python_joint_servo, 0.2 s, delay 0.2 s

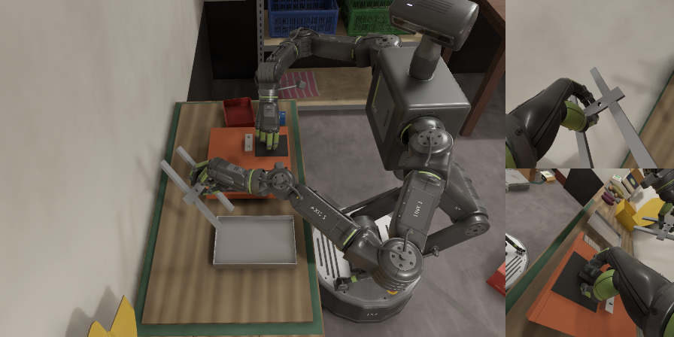R joints 74 40 -72 110 93 -65 -24, 418 -46 102, 5 1 -100, 3 100 1, 22, tips 15 27 124, 24 65 125, 6 64 125, -10 40 66, -21 39 60. L joints 73 64 -68 111 23 -33 38, 616 250 244, 76 4 -65, -58 50 -65, 19, tips 16 -30 124, 23 -64 125, 6 -64 125, -10 -43 56, -22 -42 51. Torso joints 352. Base. Camera 476 880 1012, 1 -66 -75, -100 2 -3
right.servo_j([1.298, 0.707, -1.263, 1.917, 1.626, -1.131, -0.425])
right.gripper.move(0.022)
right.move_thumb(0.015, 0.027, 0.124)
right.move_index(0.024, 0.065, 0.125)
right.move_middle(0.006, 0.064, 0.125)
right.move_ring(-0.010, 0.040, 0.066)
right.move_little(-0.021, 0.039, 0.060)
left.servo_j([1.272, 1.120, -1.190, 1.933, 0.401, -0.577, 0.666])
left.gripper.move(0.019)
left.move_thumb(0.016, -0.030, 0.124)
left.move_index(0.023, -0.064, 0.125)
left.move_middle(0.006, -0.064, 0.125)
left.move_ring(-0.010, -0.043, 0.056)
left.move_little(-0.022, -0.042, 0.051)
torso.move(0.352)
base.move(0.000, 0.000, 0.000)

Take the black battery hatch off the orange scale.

right.servo_j([1.298, 0.706, -1.262, 1.916, 1.626, -1.131, -0.426])
right.gripper.move(0.011)
right.move_thumb(0.015, 0.032, 0.124)
right.move_index(0.024, 0.057, 0.125)
right.move_middle(0.006, 0.056, 0.125)
right.move_ring(-0.010, 0.041, 0.066)
right.move_little(-0.021, 0.039, 0.059)
left.gripper.move(0.004)
left.move_thumb(0.017, -0.049, 0.118)
left.move_index(0.022, -0.054, 0.122)
left.move_middle(0.006, -0.055, 0.121)
left.move_little(-0.021, -0.041, 0.052)
